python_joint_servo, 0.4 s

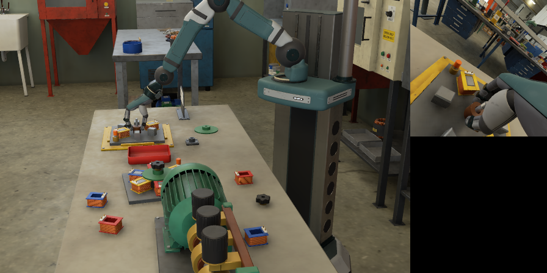R joints 47 48 102 -7 6, 483 -430 45, 6 4 -100, 61 -79 0, 25, tips 15 25 124, 21 65 125, 4 66 125. Torso joints 635. Base. Camera 1713 1064 681, -70 -64 -33, -67 74 -1
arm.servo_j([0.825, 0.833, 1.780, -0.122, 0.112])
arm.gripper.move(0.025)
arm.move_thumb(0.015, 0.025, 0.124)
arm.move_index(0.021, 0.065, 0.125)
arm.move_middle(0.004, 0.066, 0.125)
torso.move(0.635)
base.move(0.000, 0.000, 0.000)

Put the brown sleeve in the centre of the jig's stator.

arm.gripper.move(0.052)
arm.move_thumb(0.015, 0.010, 0.124)
arm.move_index(0.021, 0.083, 0.125)
arm.move_middle(0.004, 0.083, 0.126)
